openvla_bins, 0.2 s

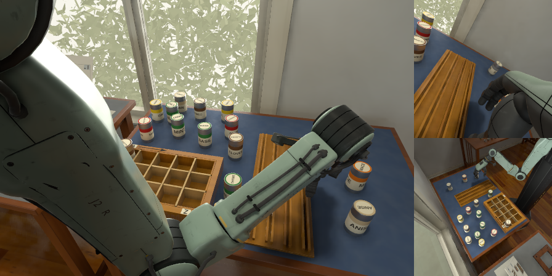R 261 102 646, 2 79 62, 52 -53 67, 58, tips 19 18 149, 30 95 150, 8 94 150, -14 49 80. Base. Camera 622, -3 -79 -61

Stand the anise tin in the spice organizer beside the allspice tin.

163 136 117 128 128 128 128 128 128 128 128 128 128 128 128 128 128 128 128 128 128 128
